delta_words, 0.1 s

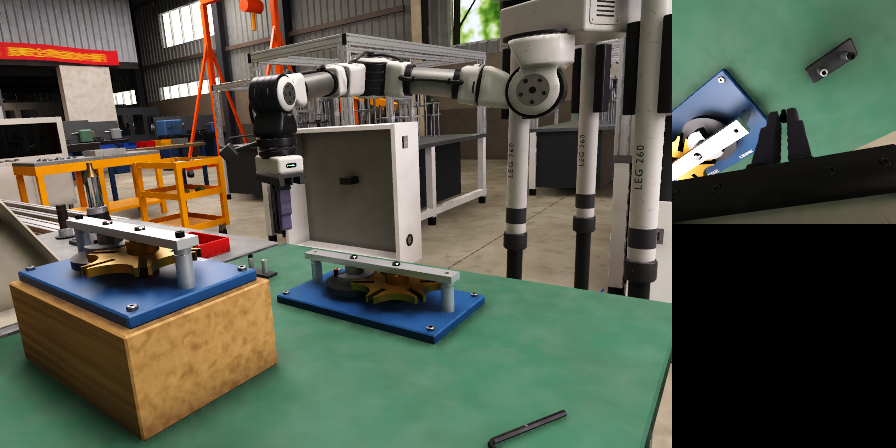R -108 178 849, -1 100 0, -49 0 87, 9. Base. Camera 1091, -2 22 98, 100 7 0

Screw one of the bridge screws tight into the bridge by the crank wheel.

R right 33 up 5 near 31 ccw 9 close 8 B500500500
